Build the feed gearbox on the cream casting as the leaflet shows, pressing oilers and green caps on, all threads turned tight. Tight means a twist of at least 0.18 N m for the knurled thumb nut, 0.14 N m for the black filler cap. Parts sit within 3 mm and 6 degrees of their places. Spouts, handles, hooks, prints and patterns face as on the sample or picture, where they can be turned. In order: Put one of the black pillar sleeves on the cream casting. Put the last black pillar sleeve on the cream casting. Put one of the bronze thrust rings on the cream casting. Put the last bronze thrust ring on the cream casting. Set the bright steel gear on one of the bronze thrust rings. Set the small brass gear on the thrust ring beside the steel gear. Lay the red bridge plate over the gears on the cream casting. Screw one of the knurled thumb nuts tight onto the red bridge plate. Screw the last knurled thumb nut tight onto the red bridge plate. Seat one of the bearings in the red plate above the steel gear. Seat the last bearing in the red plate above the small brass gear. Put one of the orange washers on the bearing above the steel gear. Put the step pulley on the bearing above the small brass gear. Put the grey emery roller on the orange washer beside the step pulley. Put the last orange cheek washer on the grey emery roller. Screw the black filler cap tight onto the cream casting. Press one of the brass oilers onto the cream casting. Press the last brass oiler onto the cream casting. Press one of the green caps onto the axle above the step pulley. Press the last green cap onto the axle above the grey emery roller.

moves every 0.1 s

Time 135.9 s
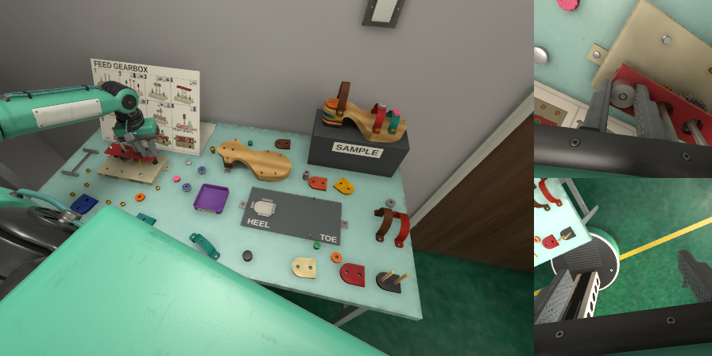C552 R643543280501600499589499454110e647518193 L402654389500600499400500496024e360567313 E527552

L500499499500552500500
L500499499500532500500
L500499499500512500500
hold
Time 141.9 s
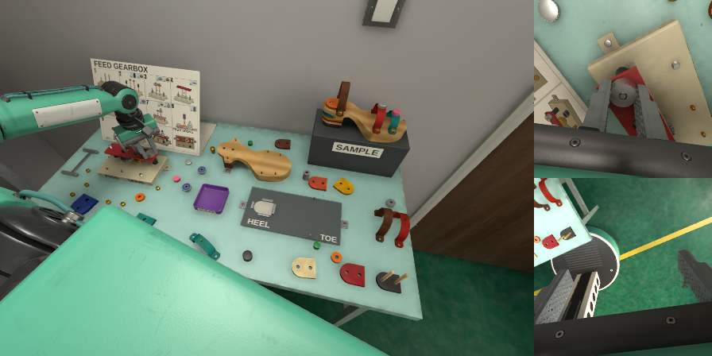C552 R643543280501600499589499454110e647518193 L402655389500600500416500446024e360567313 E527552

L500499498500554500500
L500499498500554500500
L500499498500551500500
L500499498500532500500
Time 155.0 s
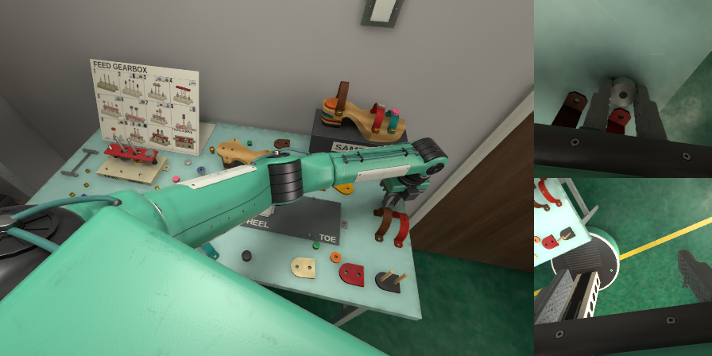C552 R642543280501600499589499454110e646518193 L595667349500600500599500513023e504607329 E527552

L483460503500499500500e484492518
L471460505499498500500
L459467508499498500500
L452477509500498500500
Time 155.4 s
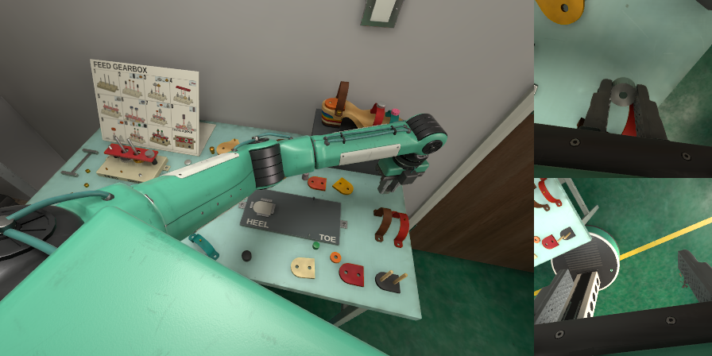C552 R642543280501600499589499454110e646518193 L584651352500600500599500515023e492606338 E527552

L447486510500498500500
L445491510499498501500e452508517
L446494511499498501500e453506514
L445496511500497501500e452506511
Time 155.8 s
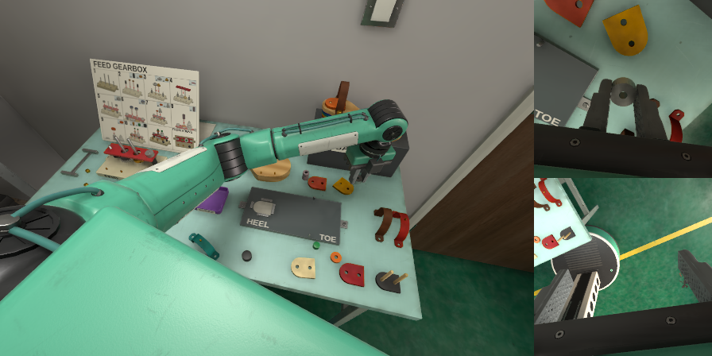C552 R642543280501600499589499454110e646518193 L562646356500600500598500518023e471610345 E527552

L445496511500497500500e449498513
L445496510499498500500e447490514
L445495510499498500500e448492509
L445495510500497500500e450496503
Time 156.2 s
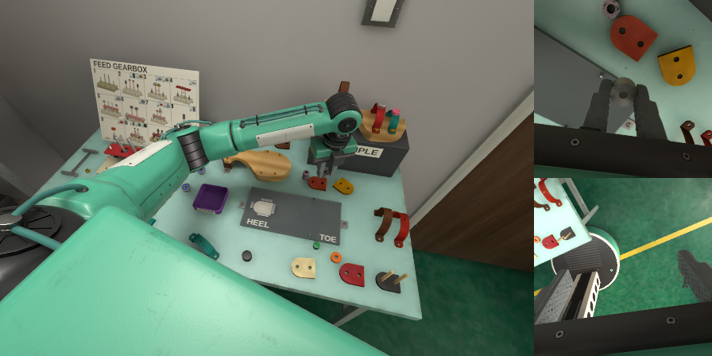C552 R642543280501600499589499454110e646518193 L539645361501600500598499521023e448608350 E527552

L445496511500497501500
L445495511
L446495511499498500500
L446495510500497500500
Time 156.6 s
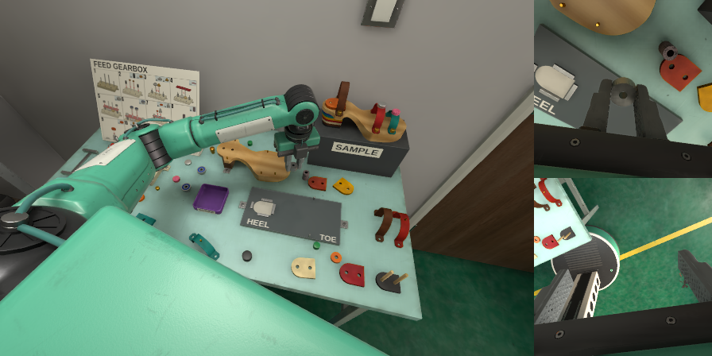C552 R642543280501600499589499454110e646518193 L516643366500600500597500525023e426606349 E527552

L446495510
L446495510500498501500
L446495510499497500500e454484488
L446496511e455482486
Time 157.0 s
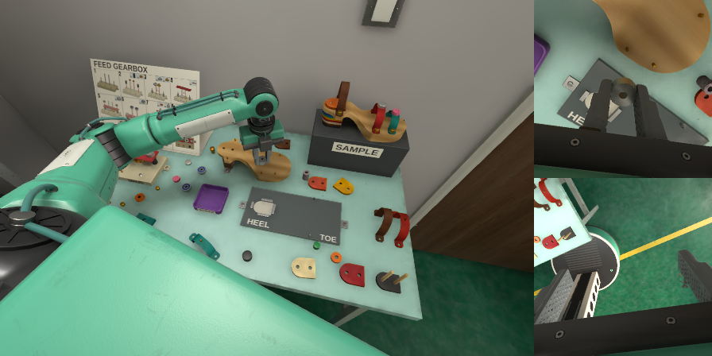C552 R642543280501600499589499454110e646518193 L493641370500600500596500528023e405601344 E527552

L447495511500498500500e457481484
L447495510500497501500
L447495510
L447495510500498500500
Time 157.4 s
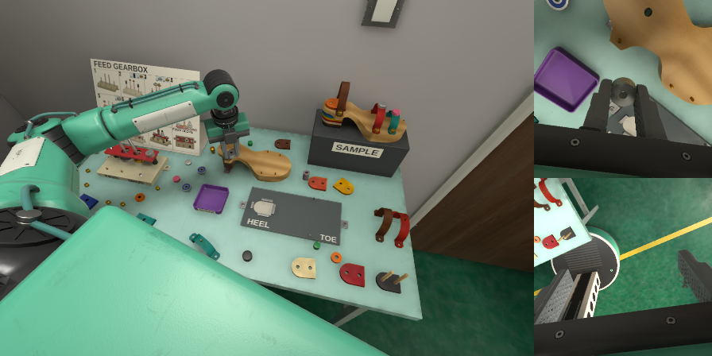C552 R642543280501600499589499454110e647518193 L470640375500600500595500531023e386592336 E527552

L447495510500497500500
L447495510
L447495510500498500500
L447495510500497500500
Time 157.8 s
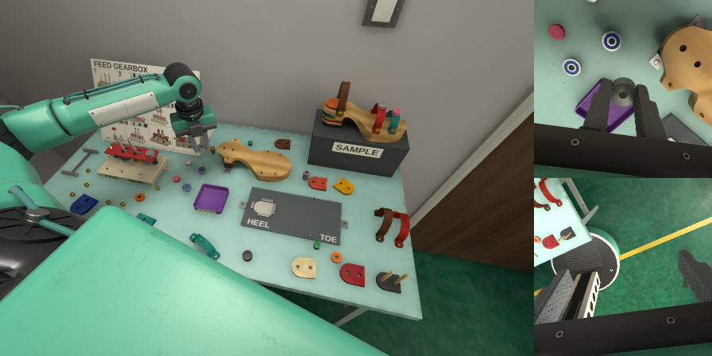C552 R643543280501600499589499454110e647518193 L447638380500600500594500535023e371581326 E527552

L447494510
L447494510500498501500
L447495510500497501500
L448495509
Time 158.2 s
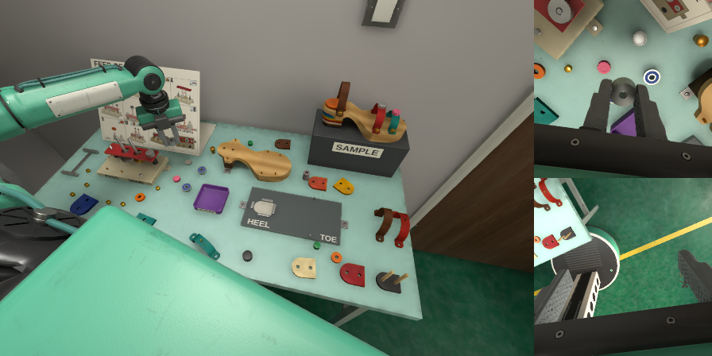C552 R643543280501600499589499454110e647518193 L424636385500600499592501538023e362569317 E527552

L447495509501498500500
L447495510501497500500
L447494510500497500500
L447494510500498500500
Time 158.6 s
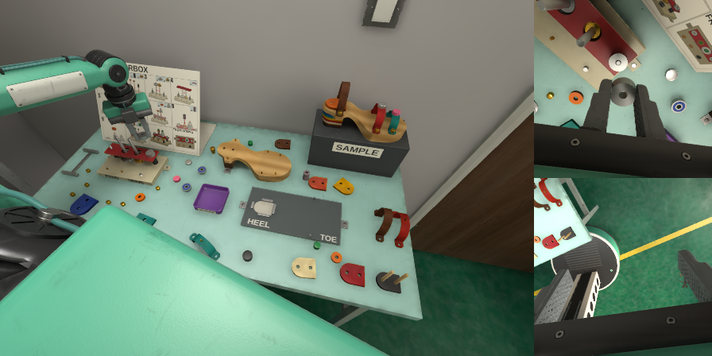C552 R643543280501600499589499454110e647518193 L402634390500600500591500541023e358559310 E527552

L447495510500498500500
L447497509500498501500
L448502509500498501500
L450508509500498501500
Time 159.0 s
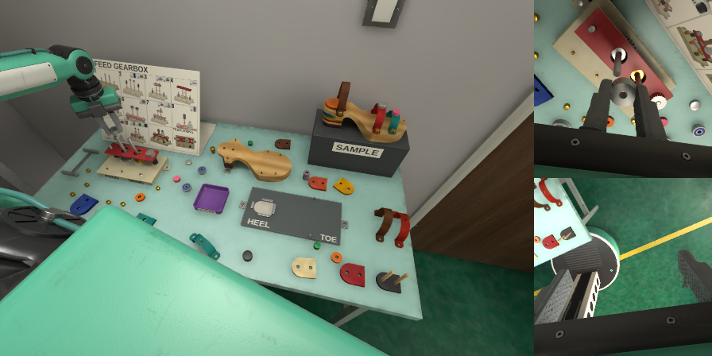C552 R643543280501600499589499454110e647518193 L378634395500600499590500544023e357554307 E527552

L460518507500498500500
L471526505
L485526502501499501500
L496520500
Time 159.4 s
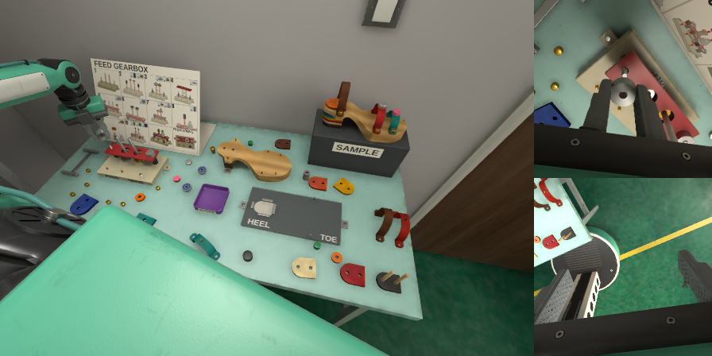C552 R643543280501600499589499454110e647518193 L366644397500600499589500546023e358558309 E527552

L501510498
hold
hold
hold
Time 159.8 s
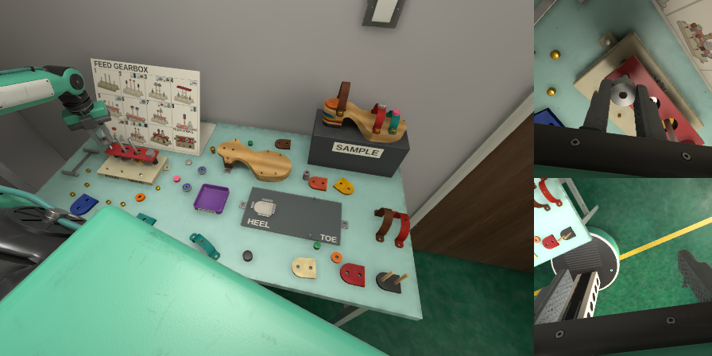C552 R643543280501600499589499454110e647518193 L365647397499600500589501546023e358559310 E527552

L500499499
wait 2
L501500499
L501501499
L500501499
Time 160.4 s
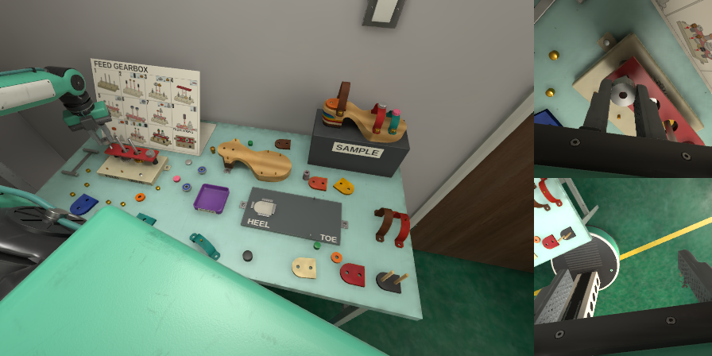C552 R643543280501600499589499454110e647518193 L366648397500600500589501546023e358560310 E527552

L500501499
hold
hold
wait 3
L502498498
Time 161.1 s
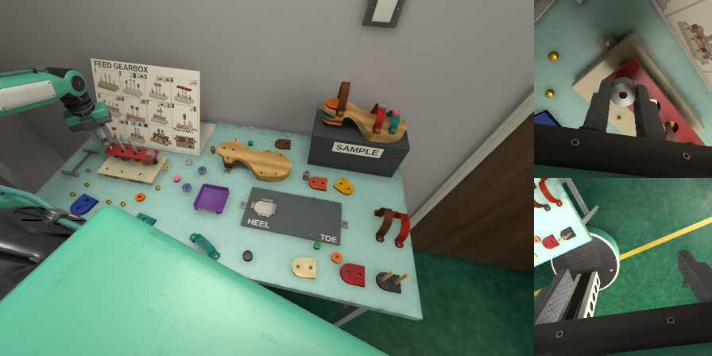C552 R643543280501600499589499454110e647518193 L366648397500600500589501546023e358560310 E527552

hold
L501498498
hold
hold
L500503499
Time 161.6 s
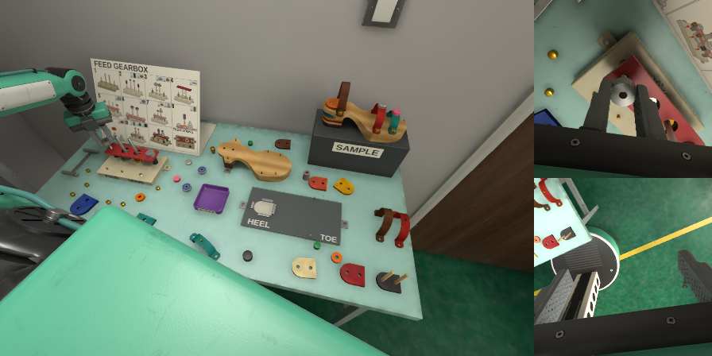C552 R643543280501600499589499454110e647518193 L366648397500600500589501546023e358560310 E527552

L500508499
L501509499
L500507499
L500507499
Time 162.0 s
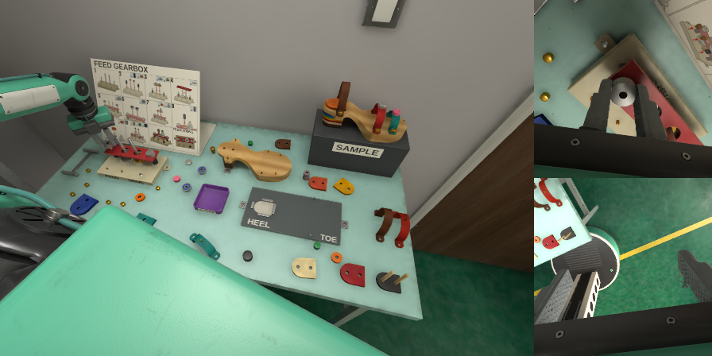C552 R643543280501600499589499454110e647518193 L366652397500600500589501546023e359562311 E527552

L500506498
L500503498
hold
hold
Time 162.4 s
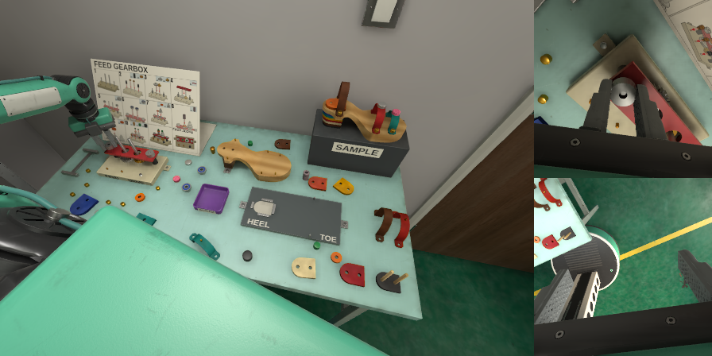C552 R643543280501600499589499454110e647518193 L366653398500600500589500546023e359563311 E527552

L500503498500522500500
L500503498500544500500
L500503498500553500500
L500503498500553500500
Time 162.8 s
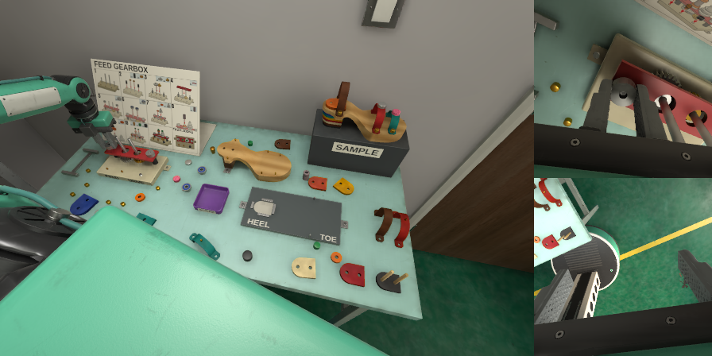C552 R643543280501600499589499454110e647518193 L366653398500600500600500497023e359562311 E527552

L501503498500554500500
L501503498500554500500
L501503498500553500500
L501503498500553501500
